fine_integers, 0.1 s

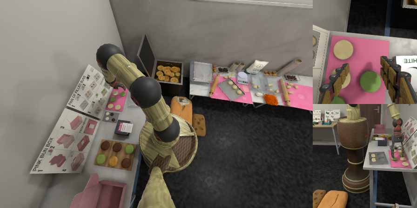R 655 -222 73, 20 -27 -94, -84 -54 -2, 68. Base. Camera 12 136 1027, 23 -37 -90, -85 -53 0
65537,-22195,7271,26000,-14238,4633,6766,0,0,0

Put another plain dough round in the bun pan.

69982,-21926,7262,25670,-14087,5600,6766,16,-4,1
